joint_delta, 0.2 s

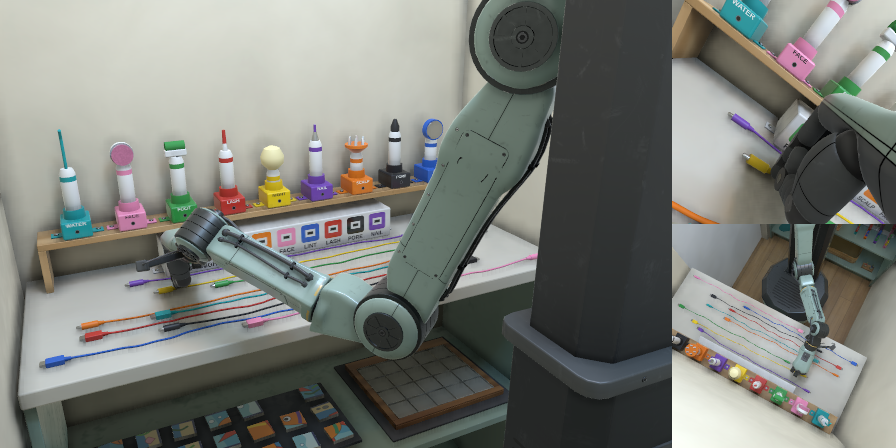R joints -41 16 92 -38 -62 43, 647 341 22, 37 1 -93, 93 3 37, 0, tips 28 52 97, 23 57 149, 8 52 90, -14 48 80. Torso joints 664. Base. Camera -456 454 533, 87 -36 -35, -38 -92 -2

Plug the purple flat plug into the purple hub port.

R504498536514476474500t500501500i499501500m500500500r500500500
